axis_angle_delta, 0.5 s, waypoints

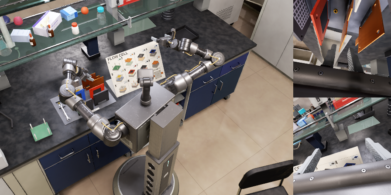R 405 -541 367, 93 -22 -29, -28 -94 -18, 110. L 612 -32 159, -15 -60 -79, 97 -25 0, 29. Base. Camera -672 852 1710, 42 -50 -76, -74 -67 3

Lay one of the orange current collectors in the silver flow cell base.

right position: 0.0 0.0 0.0
left position: -0.7 -2.8 -3.8; rotation: 0.25 -0.95 0.20 0.2
base: 0.0 0.0 0.0
